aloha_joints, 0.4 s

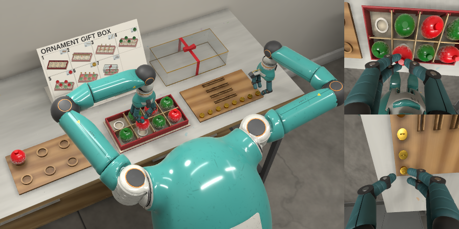R joints 131 124 -107 114 99 -83 16, 373 -501 50, 2 0 -100, 100 -1 2, 23, tips 0 -21 145, 12 20 146, -12 19 146. L joints 128 51 -74 113 -73 93 2, 410 38 112, 0 4 -100, 1 -100 -4, 4, tips 0 13 145, 12 -9 147, -12 -6 146. Torso joints 361. Base. Camera -585 524 1543, 53 -33 -79, -47 -88 5
[2.234, 0.884, -1.295, 1.977, -1.279, 1.624, 0.033, 0.03, 0.000, 0.013, 0.145, 0.012, -0.009, 0.147, -0.012, -0.006, 0.146, 2.289, 2.164, -1.860, 1.991, 1.734, -1.455, 0.272, 0.18, 0.000, -0.021, 0.145, 0.012, 0.020, 0.146, -0.012, 0.019, 0.146, 0.361, 0.000, 0.000, 0.000]

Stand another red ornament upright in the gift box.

[2.227, 0.848, -1.319, 1.954, -1.293, 1.636, 0.037, 0.00, 0.000, 0.005, 0.142, 0.012, -0.001, 0.143, -0.012, -0.001, 0.143, 2.289, 2.164, -1.860, 1.991, 1.734, -1.455, 0.273, 0.18, 0.000, -0.021, 0.145, 0.012, 0.020, 0.146, -0.012, 0.020, 0.147, 0.361, 0.000, 0.000, 0.000]
